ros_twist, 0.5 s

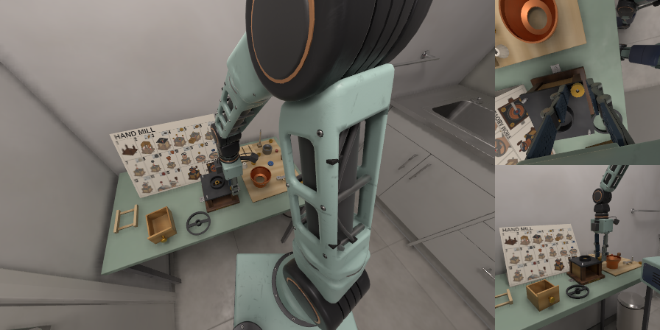R 358 193 120, 1 0 -100, -94 -35 -1, 36. Base. Camera -3 135 690, 64 0 -77, 0 -100 0

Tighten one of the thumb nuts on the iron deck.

twist: {linear: {x: 0.001, y: 0.002, z: 0.000}, angular: {x: -0.01, y: 0.00, z: 2.09}}
gripper: {position: 0.036}
cmd_vel: {linear: {x: 0.000, y: 0.000}, angular: {z: 0.000}}
